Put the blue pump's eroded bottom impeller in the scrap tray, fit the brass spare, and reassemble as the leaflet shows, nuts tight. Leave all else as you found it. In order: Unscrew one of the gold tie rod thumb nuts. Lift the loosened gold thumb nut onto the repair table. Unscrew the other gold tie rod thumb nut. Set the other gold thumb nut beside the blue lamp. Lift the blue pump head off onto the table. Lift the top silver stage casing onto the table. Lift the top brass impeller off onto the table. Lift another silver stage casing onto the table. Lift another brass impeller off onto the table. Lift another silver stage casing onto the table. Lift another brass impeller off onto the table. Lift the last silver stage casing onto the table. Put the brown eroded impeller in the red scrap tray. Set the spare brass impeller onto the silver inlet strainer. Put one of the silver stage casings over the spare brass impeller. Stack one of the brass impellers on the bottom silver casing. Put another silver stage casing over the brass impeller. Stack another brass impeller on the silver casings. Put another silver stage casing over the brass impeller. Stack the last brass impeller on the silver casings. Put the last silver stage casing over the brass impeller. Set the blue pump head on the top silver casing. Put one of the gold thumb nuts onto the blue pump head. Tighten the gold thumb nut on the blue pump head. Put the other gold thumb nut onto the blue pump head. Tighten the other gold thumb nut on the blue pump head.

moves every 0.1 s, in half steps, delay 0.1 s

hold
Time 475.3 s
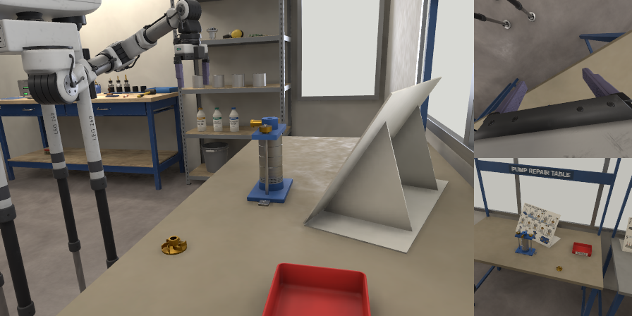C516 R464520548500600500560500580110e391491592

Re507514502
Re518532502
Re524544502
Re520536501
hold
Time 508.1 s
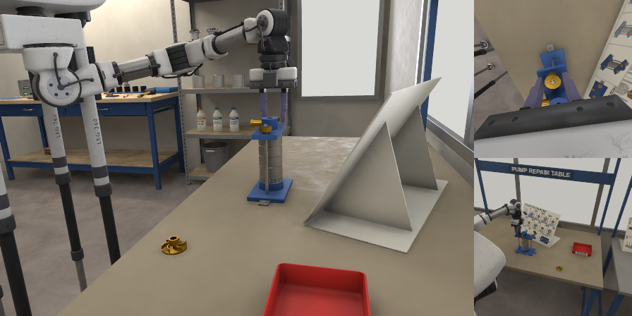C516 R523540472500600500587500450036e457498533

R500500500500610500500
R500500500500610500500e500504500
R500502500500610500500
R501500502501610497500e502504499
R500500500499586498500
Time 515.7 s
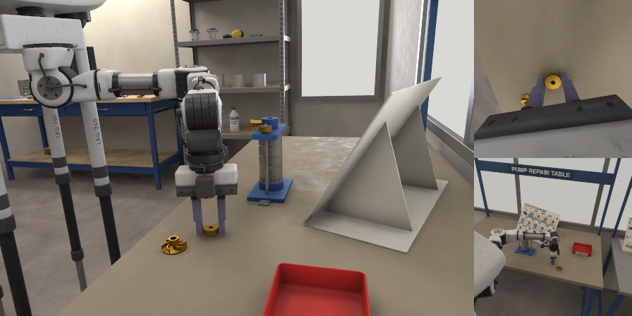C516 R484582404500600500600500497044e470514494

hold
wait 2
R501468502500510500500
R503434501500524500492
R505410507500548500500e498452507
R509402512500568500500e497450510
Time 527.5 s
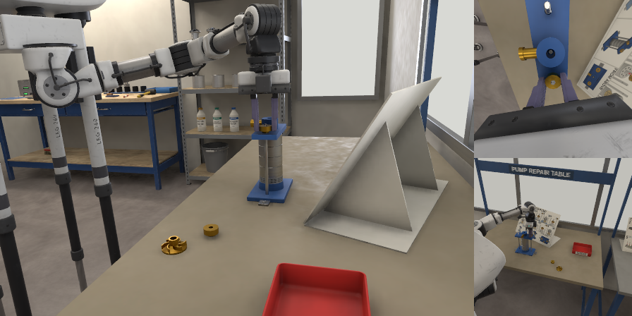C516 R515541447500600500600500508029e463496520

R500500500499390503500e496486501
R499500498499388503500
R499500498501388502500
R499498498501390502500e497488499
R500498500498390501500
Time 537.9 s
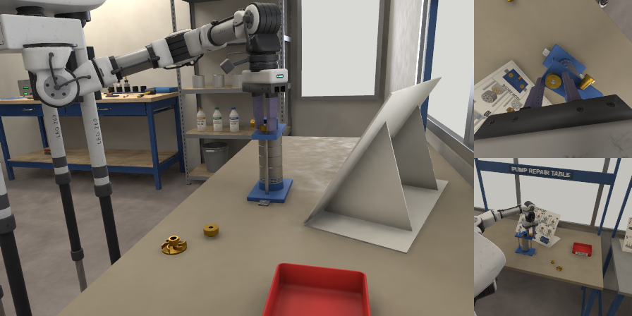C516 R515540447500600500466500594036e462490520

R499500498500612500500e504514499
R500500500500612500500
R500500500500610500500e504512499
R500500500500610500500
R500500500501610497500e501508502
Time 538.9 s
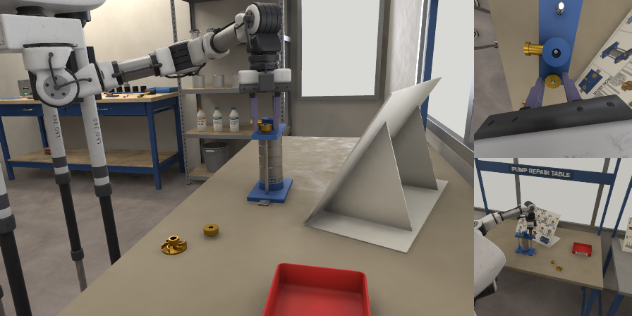C516 R515540447500600500598500482036e463497520

R500500500502610499500
R500500500502610499500e500506500
R500500500499610498500
R500500500499610498500e501508502
R500502500500602500500
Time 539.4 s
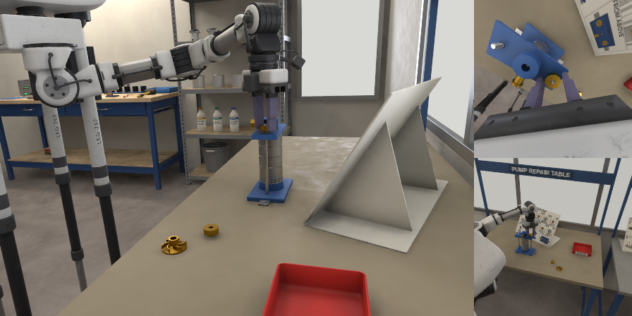C516 R515540447500600500534500406036e464500520

R500500500500564500500
R500500500500524500500
hold
R500500500500498500483
R500500500500498500500
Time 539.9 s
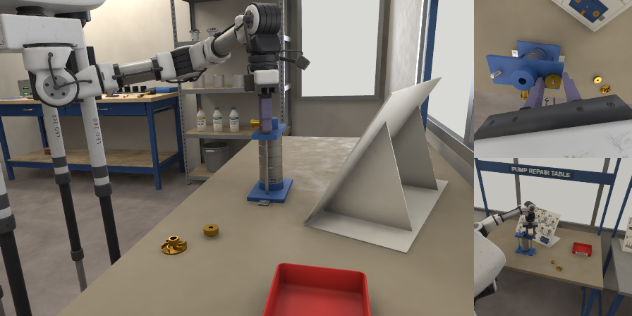C516 R515540447500600500506500400036e464501520

hold
hold
hold
hold
R500500500500492500500
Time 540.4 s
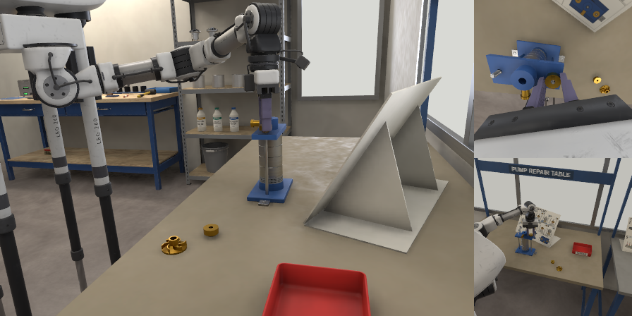C516 R515540447500600500506500400029e464501520

R500500500500454500500e498490501
R500500500500412500500
R500500500500394500500e497490503
R500500500500390500500
R500500500501390502500e499490498
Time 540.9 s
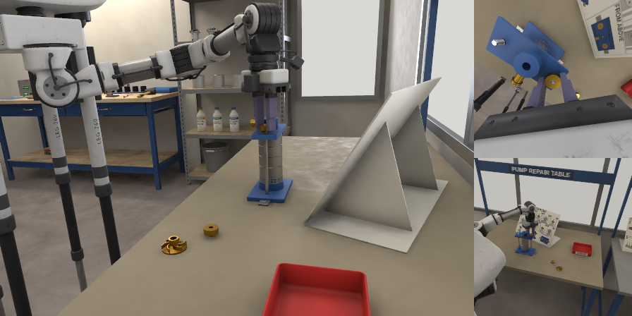C516 R515540447500600500573500432029e464499520

R500500500499390503500
R500500500500390500500e498490501
R500500500501390502500
R500500500499388503500e496484501
R500500500500388500500
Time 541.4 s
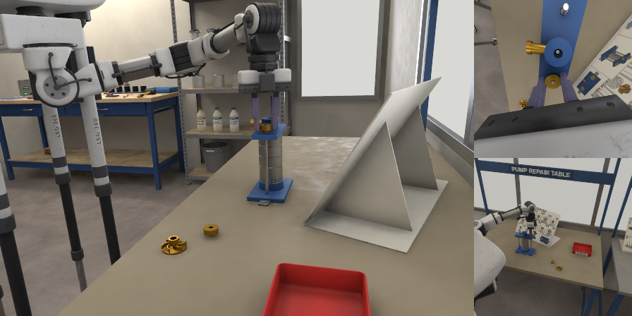C516 R515540447500600500596500529029e463496520

R500500500501390502500
R500500500499390503500e497486499
R500500500500390500500
R500500500500390500500
R499500498498390501500e499490498
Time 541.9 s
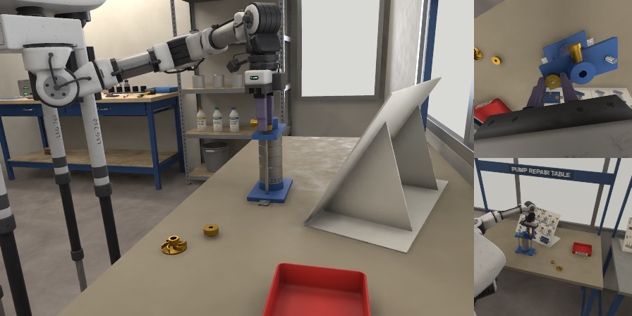C516 R515540447500600500523500597029e462493520

R499500498498390501500e496480500
R499500498498390501500
R499500498498390501500e497488499
R499500498498390501500
R499500498498390501500e494480500
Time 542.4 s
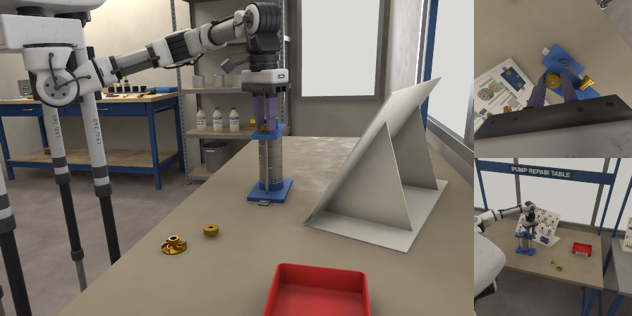C516 R515540447500600501428500569029e461488520

R499498498498390501500
R499498498498388501500e495480498
R499498498498388501500
R499498498498398501500e495482498
R499498498498436501500
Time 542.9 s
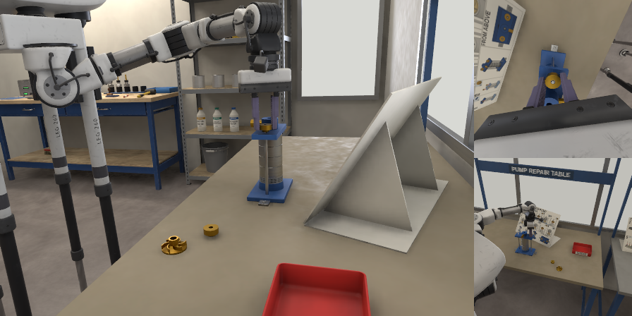C516 R515540447500600500403500474029e460483519

hold
hold
hold
R499500498500500500510
R499500498500500500507
hold
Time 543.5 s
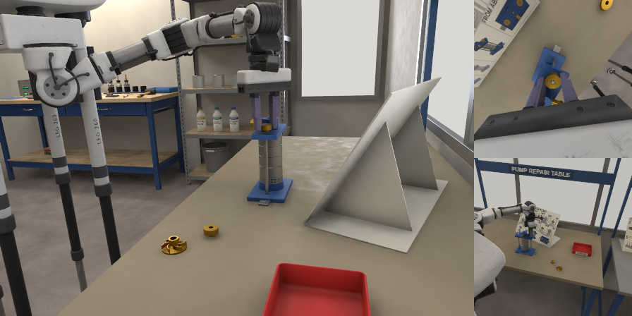C516 R515540447500600501407500464029e460482519

hold
hold
hold
R501500502500526500500
R500500500500570500500e503512503
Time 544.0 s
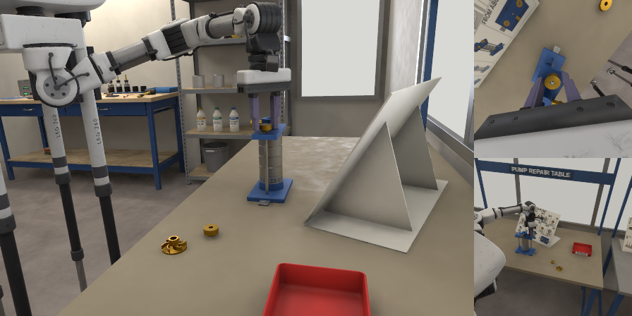C516 R515540447500600500404500471036e460483519

R500500500500600500500
R500500500500610500500e505518502
R501500502500610500500
R500498500499610498500e505518502
R502500499499610498500
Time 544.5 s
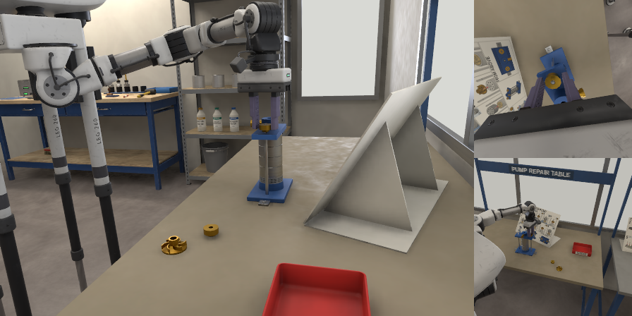C516 R515540447500600500424500565036e461488520

R500500500500610500500e503512501
R500502500502610499500
R500500500502610499500
R500500500500610500500e503514501
R500500500500610500500
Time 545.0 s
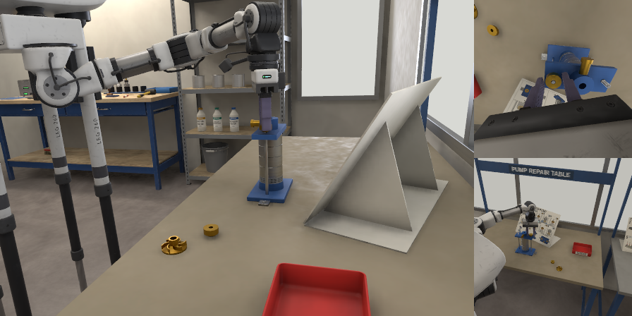C516 R515540447500600500518500598036e462492520

R500500500500610500500e501510502
R500500500500610500500
R501500502499610498500
R500502500499610498500e503512501
R500500500502610499500
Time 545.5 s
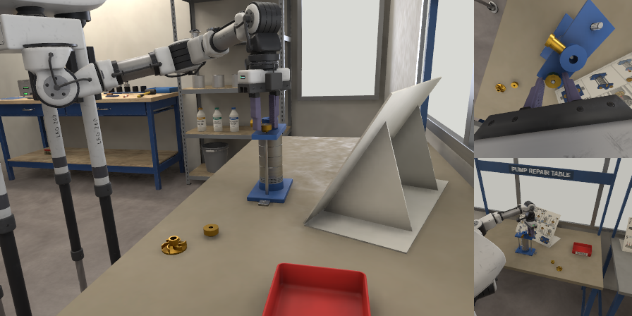C516 R515540447500600499594500534036e463496520

R500500500502612499500e501506497
R500502500500612500500
R500500500499610498500e501508502
R500500500499610498500
R501498502500610500500e503506497
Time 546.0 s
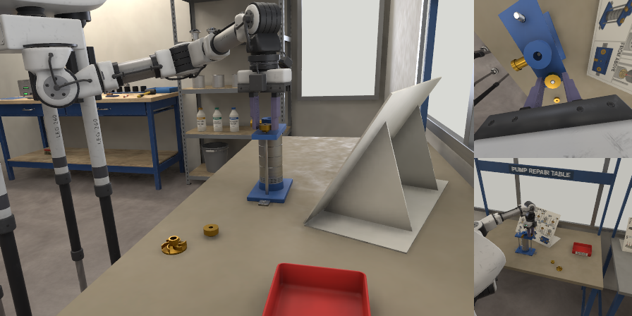C516 R515540447500600500576500435036e464499520

R500500500500610500500
R500500500499610498500e502506499
R500502500499610498500
R500500500500610500500e500506500
R500500500500586500500
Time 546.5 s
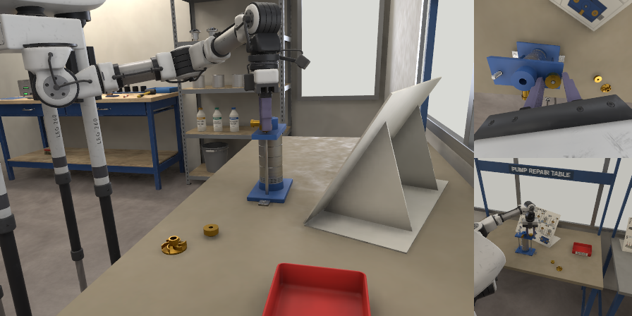C516 R515540447500600500482500402036e464501520

R500500500500540500500
R500500500500510500500
hold
R500500500500500500483
hold
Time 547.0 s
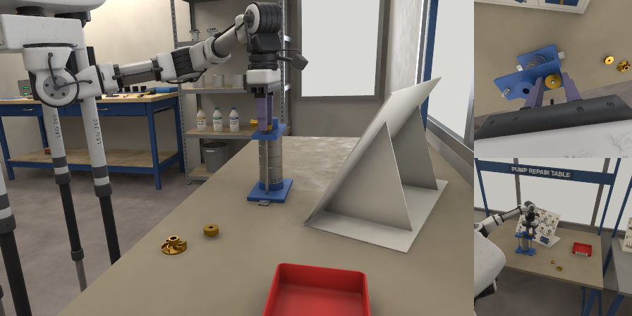C516 R515540447500600500464500407036e464501519

hold
hold
hold
hold
R500500500500476500500
R500500500500434500500e500494500
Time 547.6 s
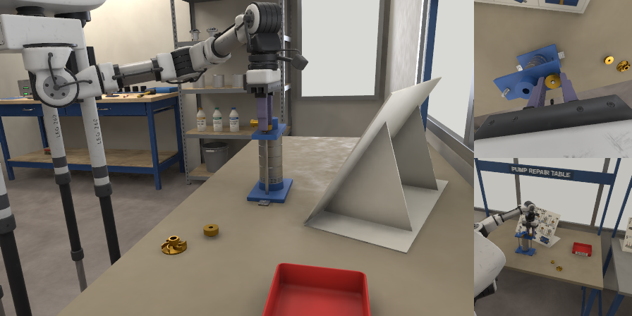C516 R515540447500600500471500404028e464501519

R500500500500406500500
R500500500500398500500e498488501
R500498500501396502500
R500498500501396502500e499490498
R500498500500396500500
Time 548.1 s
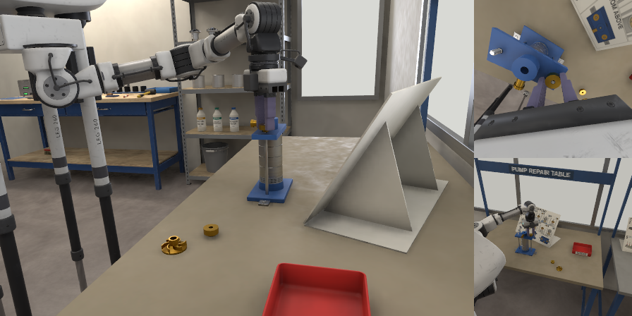C516 R515540447499600500560500420028e464499520

R500498500500396500500e497490503
R500498500500396500500
R500498500500396500500e498488501
R500498500500396500500
R500498500500396500500e499490498
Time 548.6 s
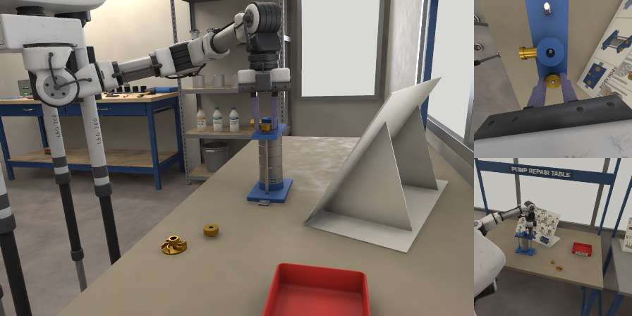C516 R515540447500600500600500506028e463497520

R500498500501396502500e497486499
R500496500501396502500
R500496500500396500500e497486499
R500496500498398501500
R500496500498398501500e497484499
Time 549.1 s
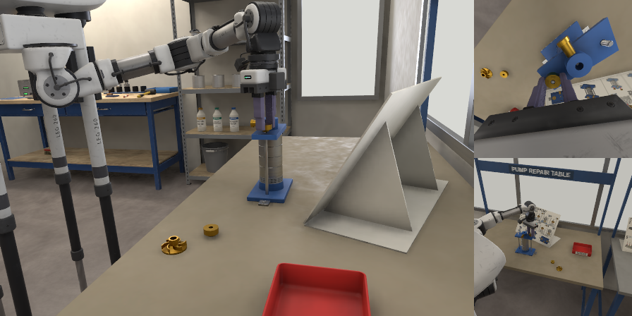C516 R515540447500600500551500586028e463494520

R500496500500396500500
R499496498498396501500e497484499
R499496498498396501500
R499496498498396501500e497482497
R499496498498396501500
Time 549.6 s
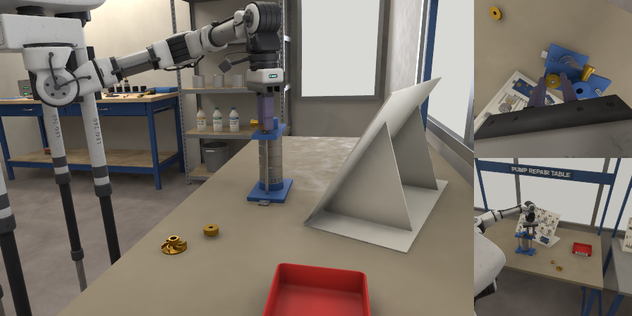C516 R515540447500600500456500590028e462489520

R499494498498396501500e497482497
R499494498498396501500
R499494498498396501500e495480498
R499494498498398501500
R499494498500420500500
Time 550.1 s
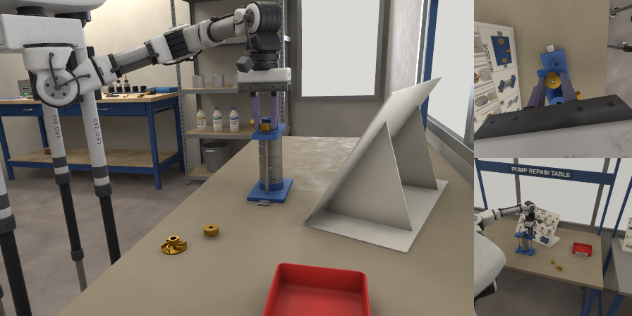C516 R515539447500600500401500513028e460485520

R499496498500462500500
hold
hold
R499480498e497486497
R499458503500506500500e493480498
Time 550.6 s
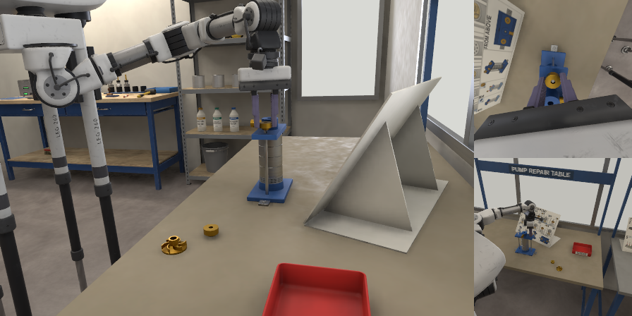C516 R515537447500600500400500496028e460483519

R501444519500528500500e488480509
R501444544500550500500e483484523
R504464575500560500500e479496546
R506488596500560500500e474510563
R505504605500560500500e472520568
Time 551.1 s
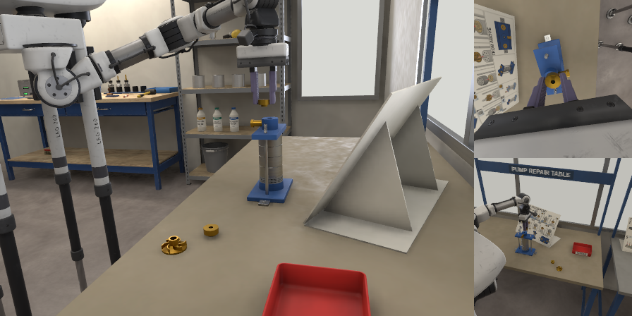C516 R516527462501600500408501538028e455481528

R505510605502562499500e470522564
R505514605502566499500e469522560
R504520603501568502500e468526557
R505528600500570500500e472532551
R506536598502574499500e467534550
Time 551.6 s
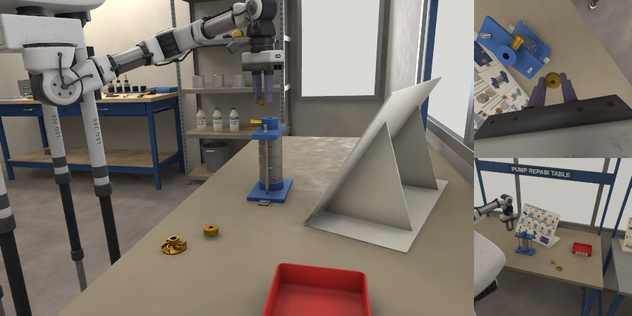C516 R518531490500600499448501585028e446488545

R505546594502576499500e472536545
R503554588502578499500e474538539
R504566580502580499500e473548538
R503576571502582499500e476550532
R503584559500580500500e483546523
